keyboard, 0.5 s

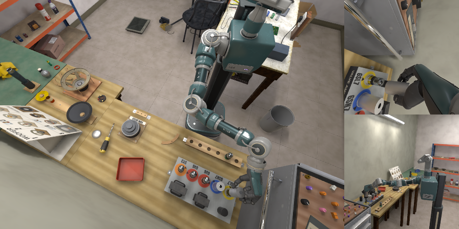R 286 716 -10, -56 74 -36, 54 0 -84, 33, tips 15 20 125, 24 67 126, 6 68 125, -10 43 56, -22 42 51. Base. Camera 891, 1 90 44, 100 -1 0

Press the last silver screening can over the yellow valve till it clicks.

> d6 f11 s5 q2 x15
